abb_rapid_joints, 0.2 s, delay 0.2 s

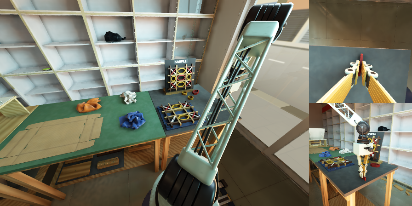R joints 87 47 84 0 50 43, 80 -890 38, 0 0 -100, -77 64 0, 8. Torso joints 28. Base. Camera 37 145 651, 52 -59 -61, -75 -66 0
MoveAbsJ [86.7,46.9,83.6,-0.1,49.7,42.9], vmax, fine, tool0;
g_MoveTo 8.2;
Set_torso [28.0];
Set_base [0.0,0.0,0.0];

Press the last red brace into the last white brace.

MoveAbsJ [86.7,46.0,83.3,-0.1,50.8,42.9], vmax, fine, tool0;
g_MoveTo 0.0;
Set_base [0.2,-0.1,0.0];
